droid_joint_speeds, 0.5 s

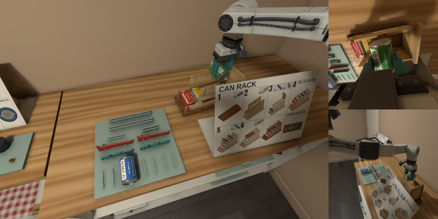R joints 60 92 -103 81 94 -77 27, 885 -289 199, 0 0 -100, -12 -99 0, 54. Torso joints 571. Base. Camera 510 162 605, 56 -27 -79, -43 -90 0

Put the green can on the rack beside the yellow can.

[-0.02, -0.14, -0.06, -0.05, -0.13, 0.09, 0.00, 0.56, 0.000, 0.000, 0.000, 0.000]
